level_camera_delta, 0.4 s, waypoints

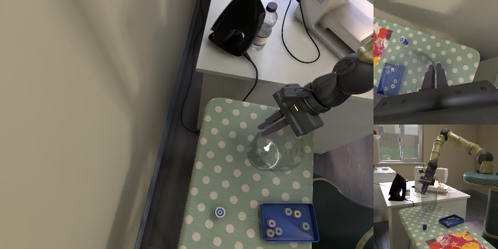R 201 560 189, -50 84 -20, -37 0 93, 7. Camera 727, 0 94 34, 100 0 0

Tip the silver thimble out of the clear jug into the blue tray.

R524462455539508492493
